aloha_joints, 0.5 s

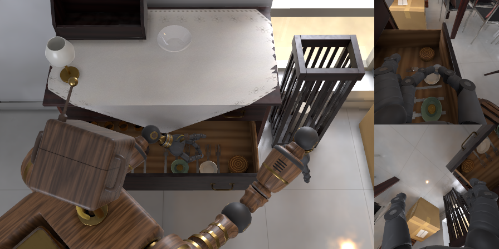R joints 53 0 62 0 -114 -90, 698 -237 387, 0 0 -100, 0 100 0, 126, tips 0 -75 145, 23 74 147, 0 74 147, -23 74 147. L joints -1 3 96 50 -63 27, 551 99 209, 50 -66 -56, -80 -60 0, 5, tips 0 12 145, 23 -78 145, 0 -11 147, -23 -85 142. Torso joints 748. Camera 0 -399 1829, 34 34 -88, 71 -71 -1
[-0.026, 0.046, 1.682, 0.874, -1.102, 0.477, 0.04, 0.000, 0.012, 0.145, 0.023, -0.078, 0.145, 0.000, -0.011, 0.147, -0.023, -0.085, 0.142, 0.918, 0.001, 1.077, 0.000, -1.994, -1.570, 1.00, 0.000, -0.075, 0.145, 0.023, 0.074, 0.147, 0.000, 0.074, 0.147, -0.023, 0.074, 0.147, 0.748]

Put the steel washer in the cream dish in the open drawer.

[0.195, 0.013, 1.138, 0.917, -1.014, 0.151, 0.00, 0.000, 0.001, 0.140, 0.023, -0.078, 0.145, 0.000, 0.006, 0.139, -0.023, -0.089, 0.140, 0.920, 0.002, 1.073, 0.001, -1.994, -1.572, 1.00, 0.000, -0.075, 0.145, 0.023, 0.074, 0.147, 0.000, 0.074, 0.147, -0.023, 0.074, 0.147, 0.748]
